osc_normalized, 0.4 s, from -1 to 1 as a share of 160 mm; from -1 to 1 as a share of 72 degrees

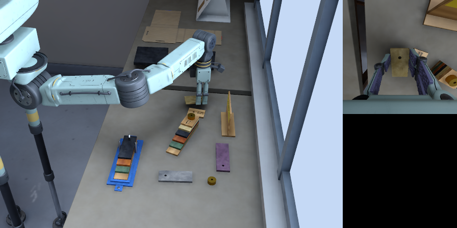R 766 290 48, 1 0 -100, 28 -96 0, 45. Base. Camera 885 -1007 971, -14 77 -62, 98 19 2

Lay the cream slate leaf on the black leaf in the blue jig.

[-0.343, -0.502, 0.222, -0.001, 0.001, 0.292, 0.42, 0.000, 0.000, 0.000]
